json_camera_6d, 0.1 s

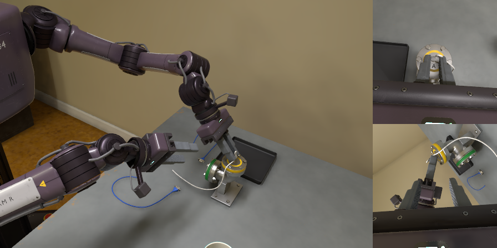R 0 74 776, 78 7 62, -55 53 64, 50. L 129 86 871, 52 83 19, -51 48 -72, 14. Camera 722, 7 -81 -58
{"right": {"position": [0.000, 0.074, 0.776], "rotation": [0.281, 0.845, -0.455, -0.552, 0.530, 0.643], "gripper": 0.050}, "left": {"position": [0.129, 0.086, 0.871], "rotation": [0.690, -0.273, -0.670, -0.505, 0.481, -0.717], "gripper": 0.014}}

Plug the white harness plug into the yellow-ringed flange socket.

{"right": {"position": [0.000, 0.075, 0.776], "rotation": [0.280, 0.845, -0.455, -0.554, 0.529, 0.643], "gripper": 0.050}, "left": {"position": [0.127, 0.098, 0.881], "rotation": [0.696, -0.260, -0.670, -0.507, 0.483, -0.714], "gripper": 0.000}}
